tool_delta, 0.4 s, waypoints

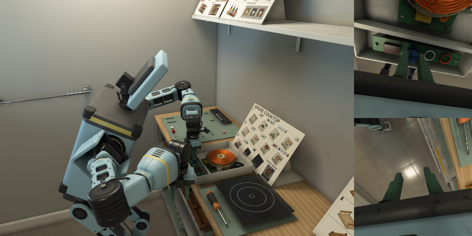R -17 704 807, -1 100 1, 100 1 1, 44. L 56 781 1200, 0 100 0, 28 0 -96, 18. Base. Camera 855, -2 42 91, 100 4 0

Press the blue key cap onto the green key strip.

R500500500 L501500506501499500482 B500500500
